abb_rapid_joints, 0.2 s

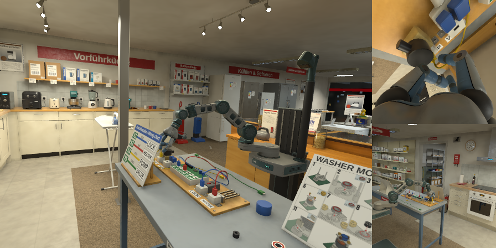R joints 40 -21 43 66 -14 42 -9, 782 -245 96, 50 2 -87, 87 3 50, 14, tips 0 29 120, 26 0 157, 0 62 158, -26 0 157. Torso joints 554. Base. Camera 1295 1003 467, -47 -87 -15, -88 47 5
MoveAbsJ [40.1,-20.8,43.1,66.3,-14.1,41.6,-9.0], vmax, fine, tool0;
g_MoveTo 14.1;
Set_thumb [0.0,28.7,120.3];
Set_index [26.2,0.0,157.3];
Set_middle [0.0,61.8,157.5];
Set_ring [-26.1,0.0,156.9];
Set_torso [554.5];
Set_base [0.0,0.0,0.0];

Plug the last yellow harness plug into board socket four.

MoveAbsJ [40.9,-21.5,38.9,68.9,-14.6,43.2,-8.5], vmax, fine, tool0;
g_MoveTo 14.4;
Set_thumb [0.0,29.3,119.9];
Set_index [26.8,0.0,157.6];
Set_middle [0.0,62.1,157.5];
Set_ring [-26.4,0.0,157.0];
Set_base [-0.1,0.0,0.0];
